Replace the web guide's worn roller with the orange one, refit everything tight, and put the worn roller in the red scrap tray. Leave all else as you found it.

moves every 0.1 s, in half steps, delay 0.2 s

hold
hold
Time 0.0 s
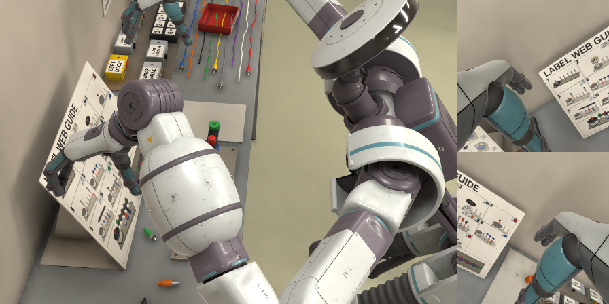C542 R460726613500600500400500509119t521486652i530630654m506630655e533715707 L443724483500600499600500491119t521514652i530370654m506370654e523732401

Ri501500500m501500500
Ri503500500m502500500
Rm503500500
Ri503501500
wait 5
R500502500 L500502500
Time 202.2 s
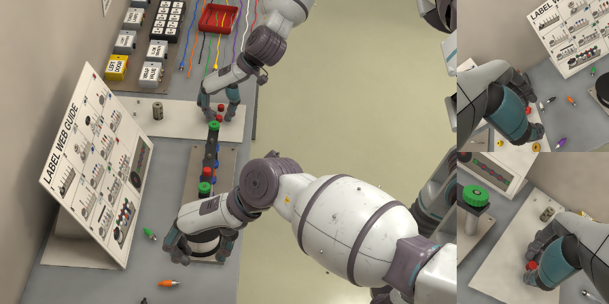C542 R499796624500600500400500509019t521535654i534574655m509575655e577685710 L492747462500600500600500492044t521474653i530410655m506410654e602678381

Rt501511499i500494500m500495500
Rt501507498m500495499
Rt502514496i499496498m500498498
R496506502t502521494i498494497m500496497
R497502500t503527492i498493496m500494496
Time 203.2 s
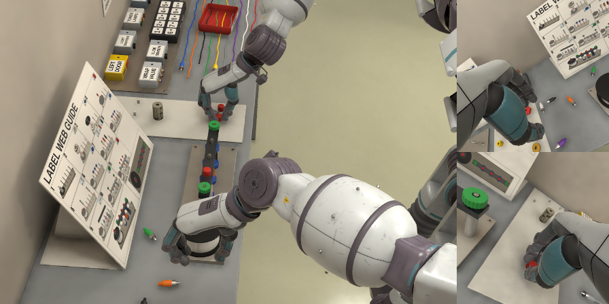C542 R499794624500600500400500509007t521541654i534567655m509570654e577684710 L492747463500600500600500492044t521474653i530410655m506410654e602678381

R499414476e497460500
R498424460e482466491
R493434435e454470474
R490450416e428478458
R491474399e408490442
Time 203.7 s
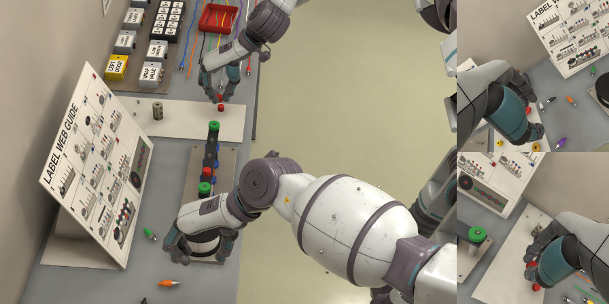C542 R499774620499600500400499509007t521541654i534567655m509570654e579675711 L492747463500600500600500492044t521474653i530410655m506410654e602678381

R490488390e401496432
R487492388e400500421
R491500389e403506416
R491500389e407508411
R489498389e414508409
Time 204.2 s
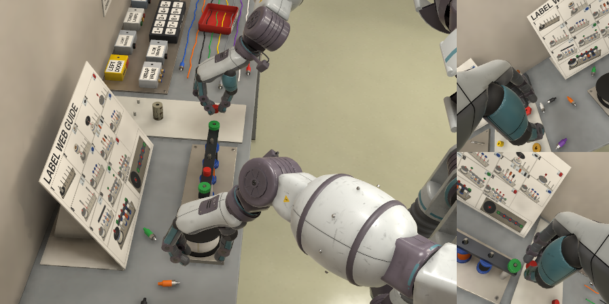C542 R496766594499600500400499509007t521541654i534567655m509570654e557672696 L492747462500600500600500492044t521474653i530410655m506410654e602678381

R491502396e426510410
R492504410e439510419
R494514437
R497524465500498500500
R499520489
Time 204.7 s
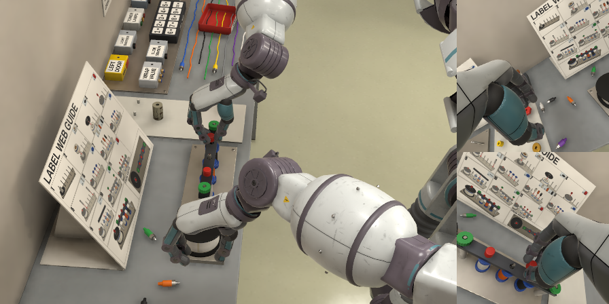C542 R494766567500600500400500509007t521541654i534567655m509570654e536674674 L492747462500600500600500492044t521474653i530410655m506410654e602678381

hold
hold
Rt501520494
hold
hold
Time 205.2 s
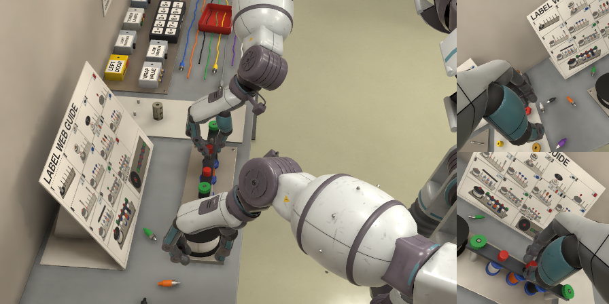C542 R493770563500600500400500509007t521541654i534567655m509570654e533677669 L492747463500600500600500492044t521474653i530410655m506410654e602678381

R500500497t501522493i497489496m500489495
R501502498t501523493
R501506498
R501508498t501523492
R500510497
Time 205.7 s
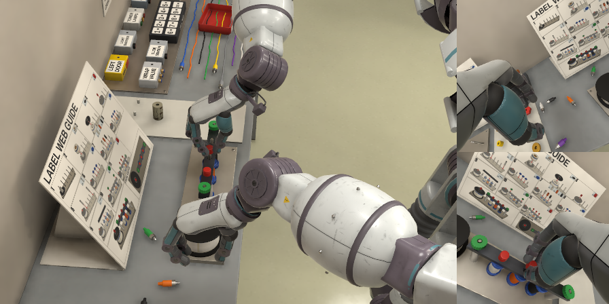C542 R493770562500600500400500508007t521541654i534566655m510570654e533677669 L492747463500600500600500492044t521474653i530410655m506410654e602678381

R500510500
R500512500
R500510500
R500514500
R502516501
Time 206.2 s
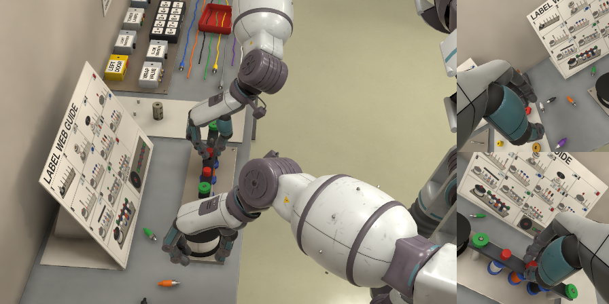C542 R493772562500600500400500508007t521541654i534566655m510570654e533679669 L492747462500600500600500492044t521474653i530410655m506410654e602678381

R500520503
R500522503e498508496
R499500502500500500500t503524492m498491497
R498492499 L497500500
Rm499490495
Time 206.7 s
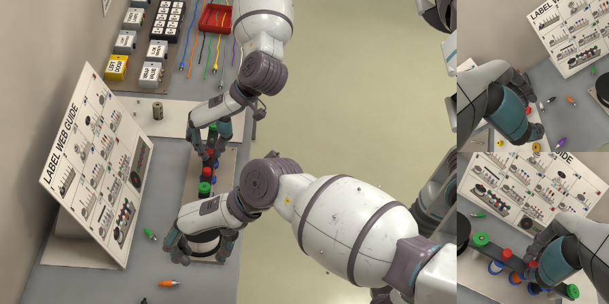C542 R493774562500600501400500508006t520542654i534566655m510569653e532680668 L492747462500600500600500492044t521474653i530410655m506410654e602678381

hold
hold
hold
R500490503
R502482501
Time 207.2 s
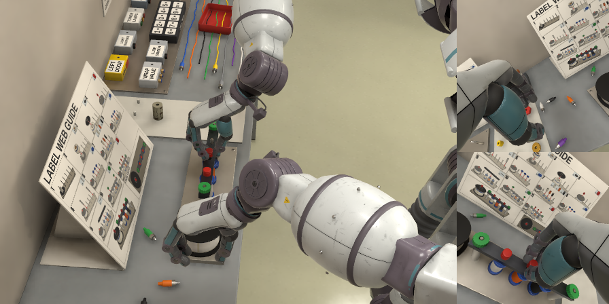C542 R493773562499600500400499508005t521542653i534567655m509569654e532679668 L492747462500600500600500492044t521474653i530410655m506410654e602678381

R502484501t503521493m499491496
R503494500501502498500
hold
R498500499
Rt503520494i497490496
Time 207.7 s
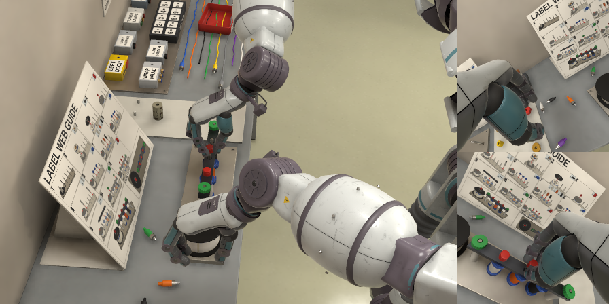C542 R494770562499600500400499509005t521542653i534567655m509569654e533678669 L492747463500600500600500492044t521474653i530410655m506410654e602678381

hold
hold
R502502501
hold
hold
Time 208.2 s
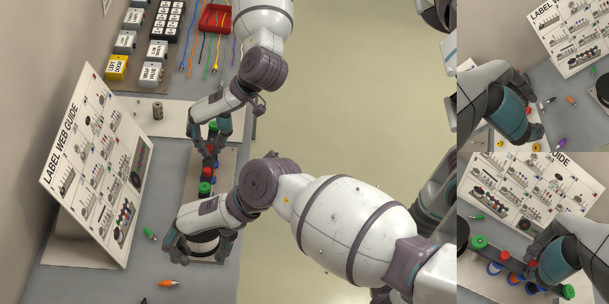C542 R493770562500600501400500509006t521542654i534567655m509569654e533678669 L492747463500600500600500492044t521474653i530410655m506410654e602678381

hold
Rt502521493i497489496
R502502501t502522492i497488495m500490495
R502504501
R502508501
R500510500
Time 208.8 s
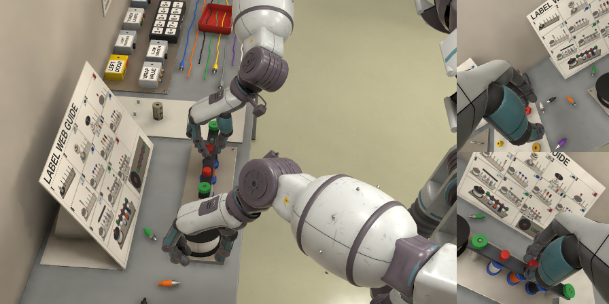C542 R494770562500600501400500509006t521542654i534567655m509569654e533678669 L492747462500600500600500492044t521474653i530410655m506410654e602678381

R500512500
R500512500
R500512500
R500512500
R500514500
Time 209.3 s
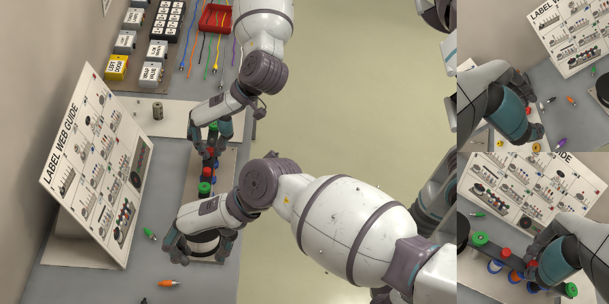C542 R494773562500600501400500509006t521542653i534567655m510569654e533680669 L492747462500600500600500492044t521474653i530410655m506410654e602678381

R500518500
R499522502
R500524503
R500500500500500500500t503525492i497490496m499493498
L497500500
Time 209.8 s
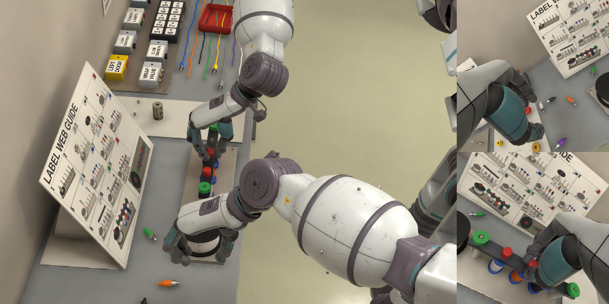C542 R494774562499600501400499509005t521541654i534566654m509567652e533681668 L492747462500600500600500492044t521474653i530410655m506410654e602678381

R500500500
hold
hold
Rt502523493m499491496
Rt503526491i497486495m499489495
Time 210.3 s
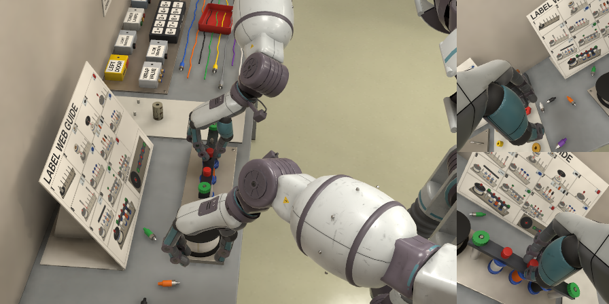C542 R494774562499600501400499509006t521542653i534567655m509568653e533681669 L492747462500600500600500492044t521474653i530410655m506410654e602678381

R500504503t503528490i496485494m499487494
R502508501t503529489
R500508500i496484493
R501508498
R501508498
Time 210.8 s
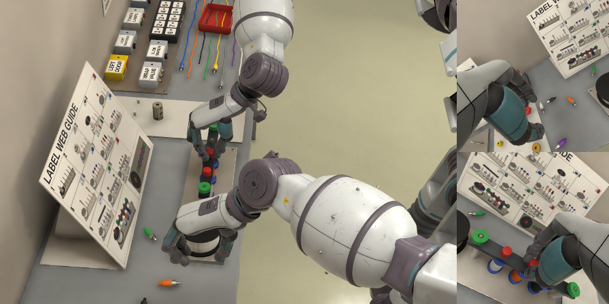C542 R494774562499600501400499509005t521543654i534568655m509568654e533682669 L492747462500600500600500492044t521474653i530410655m506410654e602678381

R501506498
hold
R501506498500500497500
hold
Ri496486494m499486493
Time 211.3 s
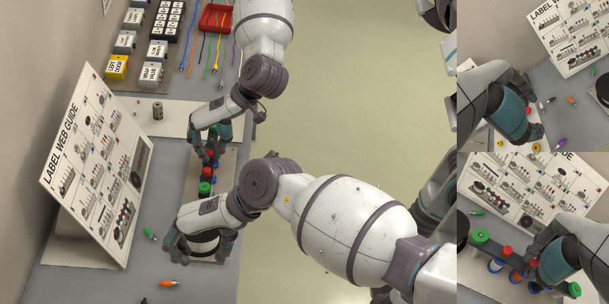C542 R493775563499600501400499509005t520543654i535567655m509569654e533683669 L492747463500600500600500492044t521474653i530410655m506410654e602678381

hold
R503500500
R504494498
hold
hold
hold
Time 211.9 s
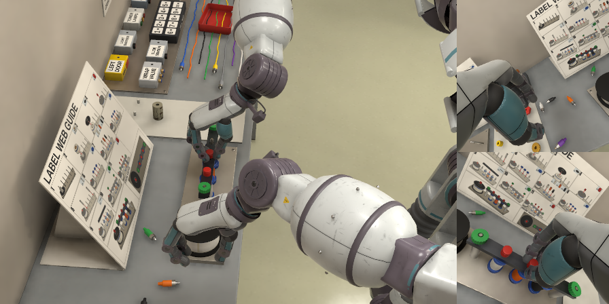C542 R494775563500600500400500509005t520543653i535567655m509569654e533682669 L492747463500600500600500492044t521474653i530410655m506410654e602678381

hold
R501490498t504527490m498487493
R501482498t504524492i496487495e500484500
R501478498t504523492i496488495m499488494e500480500
R501482498t503521493
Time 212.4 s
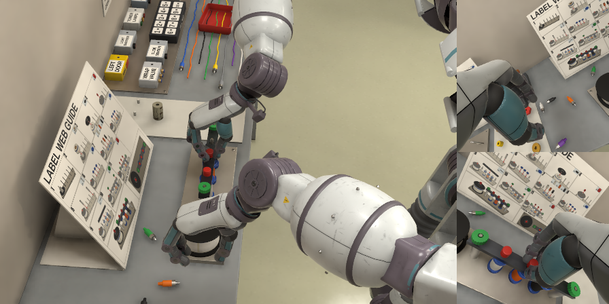C542 R494774563500600500400500509005t521543653i535567655m509569654e533682669 L492747463500600500600500492044t521474653i530410655m506410654e602678381

R501490498i496488495m500490494
R500496500t502520494m499490495
Ri497489496
Rm499491496
R500500500t502521493
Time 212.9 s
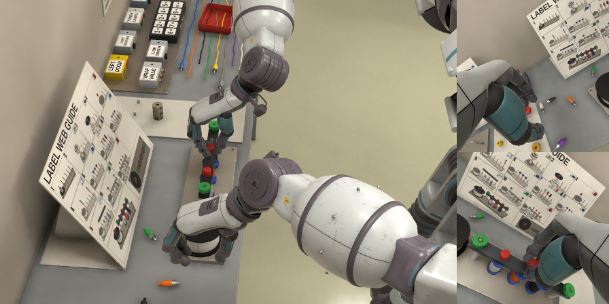C542 R494770562500600500400500509005t522542654i534567655m509568653e533679669 L492747462500600500600500492044t521474653i530410655m506410654e602678381

R499502502t502522492i496488495m499490495
R498504503
R498508503
R499510502
R500512500
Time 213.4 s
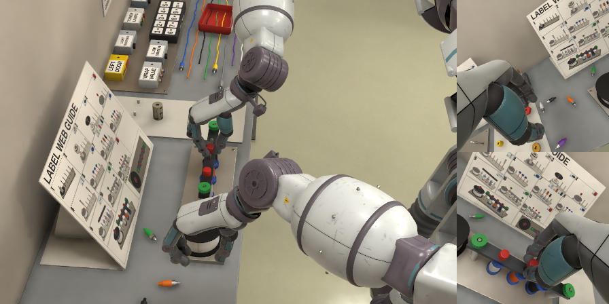C542 R494771563500600500400500509005t522542654i534568655m509568653e533679669 L492747462500600500600500492044t521474653i530410655m506410654e602678381

R500512500
R500512500
R500512500t501522493
R500512500
R499512502
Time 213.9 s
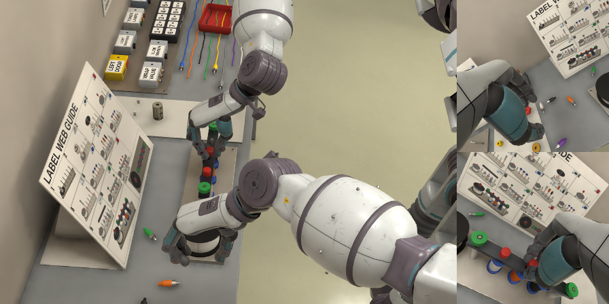C542 R493773563500600500400500509005t522542654i533568655m508567653e533681669 L492747462500600500600500492044t521474653i530410655m506410654e602678381

R499514502
R500512500
R502512501
hold
hold
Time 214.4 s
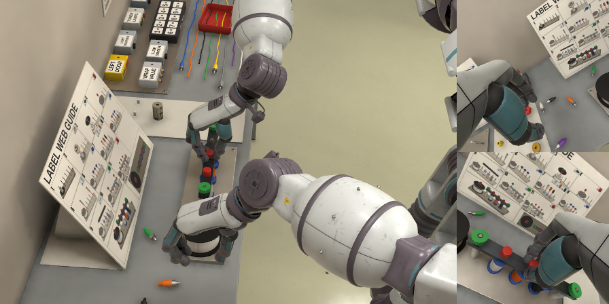C542 R493775563499600500400499509005t521541654i533567655m508567653e533683669 L492747462500600500600500492044t521474653i530410655m506410654e602678381

hold
R502512501t501526491i498487495m499489494
R502514501t502529489i497486494m499487493
Re498498496
hold
Rt504531489m500490496
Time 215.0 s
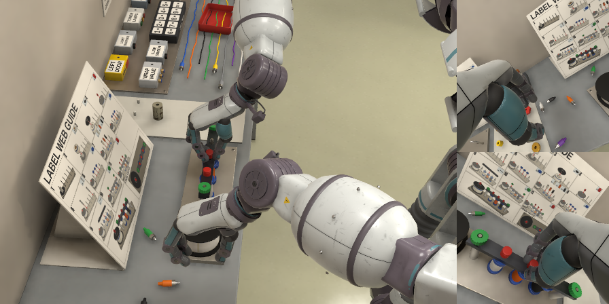C542 R493775563499600500400499509005t521541654i534566654m508567652e533683669 L492747463500600500600500492044t521474653i530410655m506410654e602678381

R502516501
hold
hold
hold
R502510501
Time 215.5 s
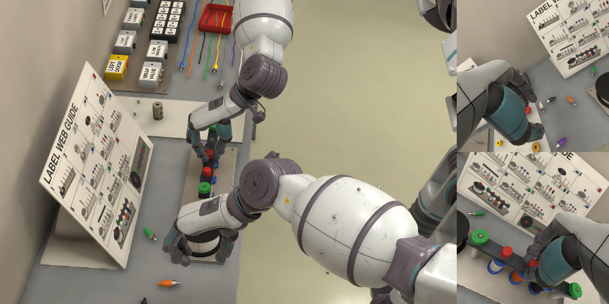C542 R493775563499600500400499509005t520542654i533567654m509568654e533682669 L492747462500600500600500492044t521474653i530410655m506410654e602678381

R502504501
R502498501
R500494503
hold
R500496500
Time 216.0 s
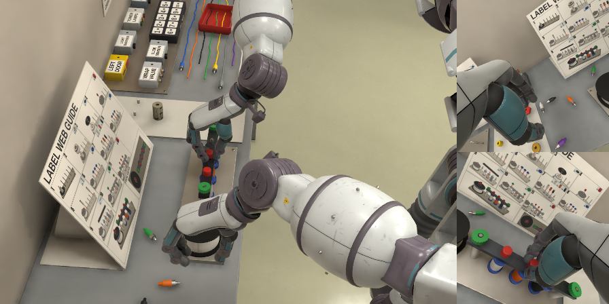C542 R493775563500600500400500509005t521543654i534568655m509568654e533682669 L492747462500600500600500492044t521474653i530410655m506410654e602678381

hold
hold
R500494500t503528489i497485494m499489494
R500486500t503525491i497486495m499490495
R500480500t502524491i497487495m499491495
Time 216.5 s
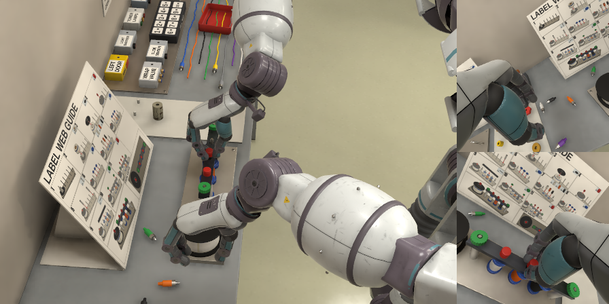C542 R493774563500600500400500509005t521543654i534568655m509568654e533681669 L492747462500600500600500492044t521474653i530410655m506410654e602678381

R500482500t502522492m500491496
R500488500t502521493m500492496
Rt502520493i497488495 L500502500
hold
hold
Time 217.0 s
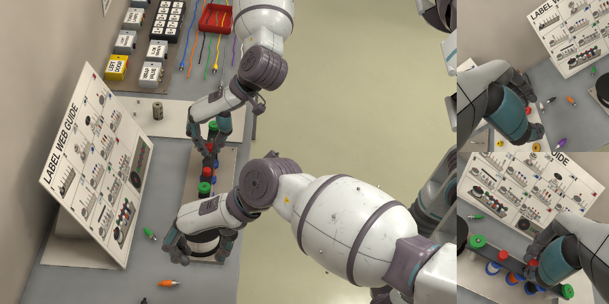C542 R493770563500600500400500509005t521543654i534568655m509569654e534679670 L492747462500600500600500492044t521474653i530410655m506410654e602678381

R501502498t502520494i497489496
R501506498e497496498
R501510498t502519494m499492497
R500512500
R502514501
R502514501
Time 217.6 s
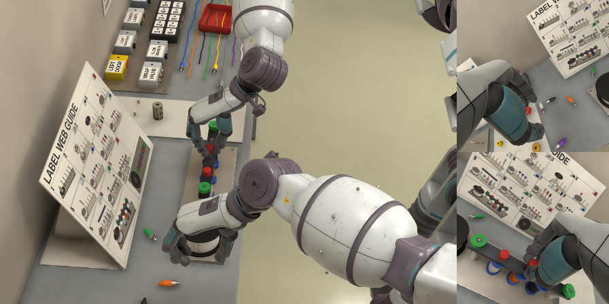C542 R493771563500600500400500509006t521542654i534568655m509569654e533679669 L492747463500600500600500492044t521474653i530410655m506410654e602678381

R500512500
R500510500
R500510500
R500508500
hold
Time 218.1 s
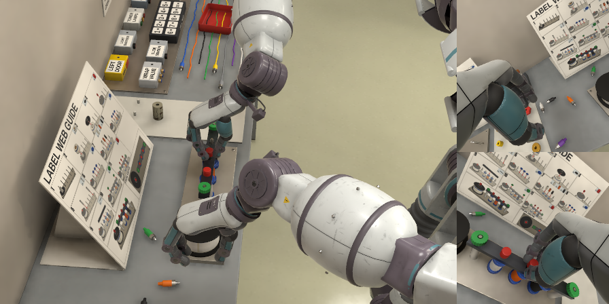C542 R493774563500600500400500509005t521542654i534568655m508569654e533681669 L492747463500600500600500492044t521474653i530410655m506410654e602678381

hold
Rt501515495i498490496m500494497
Rt500506499i499496499m500498499
Rt500499500i500501500m500501500
hold
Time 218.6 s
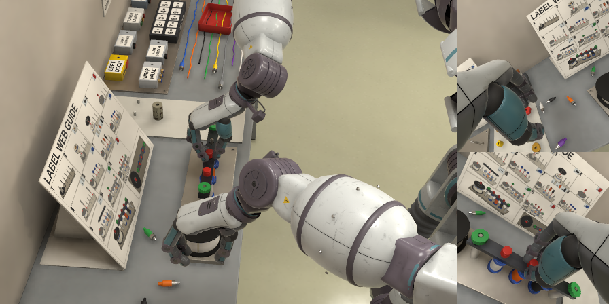C542 R493775563500600500400500509005t521542654i534568655m508569654e533682669 L492747462500600500600500492044t521474653i530410655m506410654e602678381

Ri500501500m500501500
Rt500500499i500501500m500501500
Rt500498500i499503500m500503500
Rt500494499i500508499m500507499
Rt501492500i500513499m500511500
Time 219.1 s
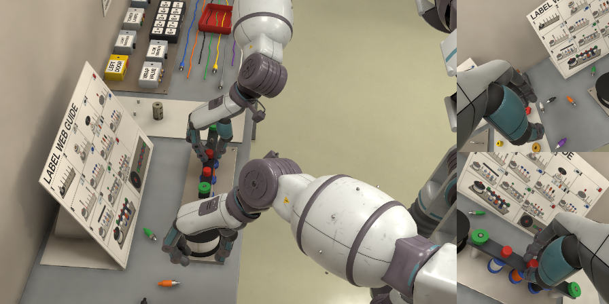C542 R493775563500600500400500509010t521540654i535570655m508571655e533682669 L492747462500600500600500492044t521474653i530410655m506410654e602678381

Ri499511499m501509500
Rt500498500i499505500
hold
Rt500501500
R500498500
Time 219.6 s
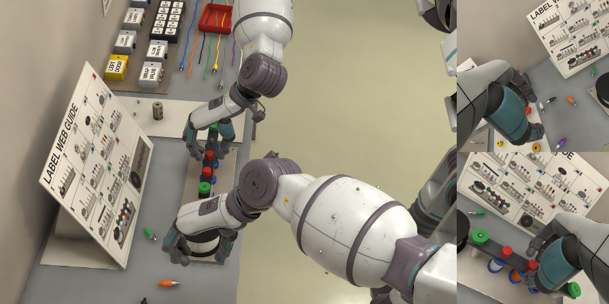C542 R493775563500600500400500509029t521533653i533583654m509582654e533682669 L492747462500600500600500492044t521474653i530410655m506410654e602678381

R498494499
hold
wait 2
Rt500504500i500497500m500497500
R502502501t500506500i500495500m500496500
Rm500496500
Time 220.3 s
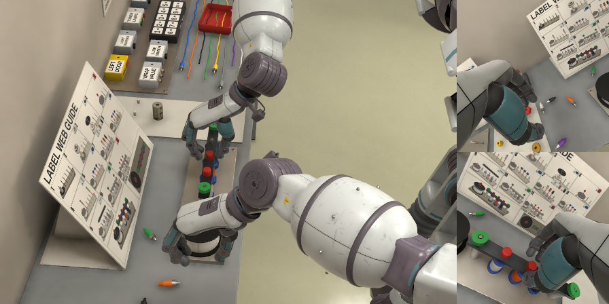C542 R493774562500600500400500509029t521534653i533582655m509582654e533682669 L492747462500600500600500492044t521474653i530410655m506410654e602678381

Rt500505500i500495500m500495500
Rt500505500i500495500m500496500
Rt500505500i500495500m500495500
Rt500500499i500495500m500495500
Rt500499499i500495500m500495500
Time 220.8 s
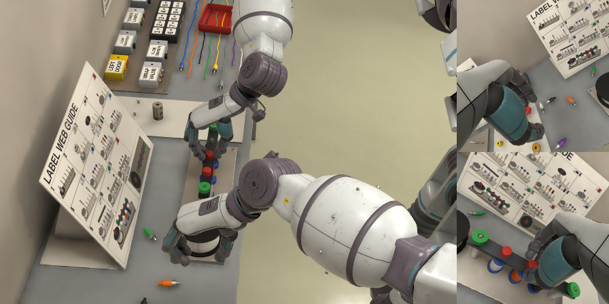C542 R493774563500600500400500509015t521541654i534575655m509576654e533682669 L492747462500600500600500492044t521474653i530410655m506410654e602678381

Rt500506498i500498499m500499499
Rt501517496i499496498m499496498
Rt502525493i498493497m499493496
Rt503525491i498490496m499490495
Rt503523492
